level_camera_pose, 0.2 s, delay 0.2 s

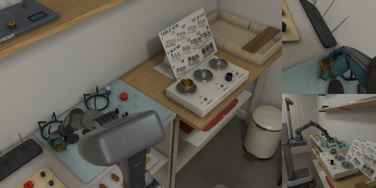R -417 1137 921, -1 100 0, -95 -1 33, 54, tips 13 6 105, 18 72 105, 3 72 105. Base. Camera 1159, -2 66 75, 100 3 0
R396784480499600500405499533054t500500500i500500500m500500500 B500500500

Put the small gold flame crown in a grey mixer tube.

R396784480499600500405499533041t500506500i500492500m500492500
